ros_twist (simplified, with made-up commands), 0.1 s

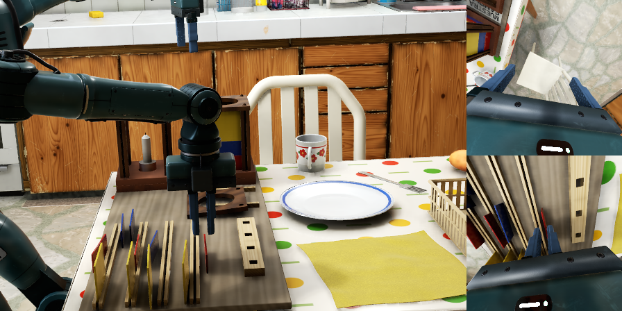R 508 -343 71, 0 0 -100, 100 3 0, 13. L 487 371 278, 1 0 -100, -26 97 0, 110. Base. Camera 515 -1469 532, 4 96 -29, 100 -5 -3

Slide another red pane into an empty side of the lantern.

right_twist: {linear: {x: 0.011, y: 0.004, z: -0.084}, angular: {x: -0.03, y: -0.08, z: -0.09}}
right_gripper: {position: 0.013}
left_twist: {linear: {x: 0.000, y: 0.000, z: 0.000}, angular: {x: 0.00, y: 0.00, z: 0.00}}
left_gripper: {position: 0.110}
cmd_vel: {linear: {x: 0.000, y: 0.000}, angular: {z: 0.00}}
